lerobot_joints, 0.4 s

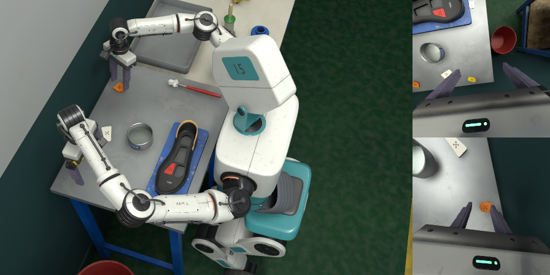R joints 105 25 -101 56 -70 86 -37, 614 -179 63, 6 15 -99, 92 -39 -1, 55. L joints 122 34 -102 70 113 -105 37, 521 239 191, 0 0 -100, 0 100 0, 128. Torso joints 219. Base. Camera -22 813 1530, 14 -50 -85, -95 -31 3
{"right_j1.pos": 104.9, "right_j2.pos": 24.8, "right_j3.pos": -101.0, "right_j4.pos": 56.1, "right_j5.pos": -70.3, "right_j6.pos": 86.3, "right_j7.pos": -36.8, "right_grip.pos": 43, "left_j1.pos": 122.4, "left_j2.pos": 33.7, "left_j3.pos": -101.7, "left_j4.pos": 70.1, "left_j5.pos": 113.1, "left_j6.pos": -105.2, "left_j7.pos": 36.9, "left_grip.pos": 100, "t1.pos": 218.8, "forward.pos": 0.0, "left.pos": 0.0, "turn_left.pos": 0.0}

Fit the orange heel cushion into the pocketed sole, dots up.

{"right_j1.pos": 103.9, "right_j2.pos": 23.4, "right_j3.pos": -100.5, "right_j4.pos": 50.6, "right_j5.pos": -70.3, "right_j6.pos": 87.0, "right_j7.pos": -43.4, "right_grip.pos": 43, "left_j1.pos": 122.3, "left_j2.pos": 33.6, "left_j3.pos": -101.7, "left_j4.pos": 70.1, "left_j5.pos": 113.1, "left_j6.pos": -105.2, "left_j7.pos": 36.8, "left_grip.pos": 100, "t1.pos": 218.8, "forward.pos": 0.0, "left.pos": 0.0, "turn_left.pos": 0.0}
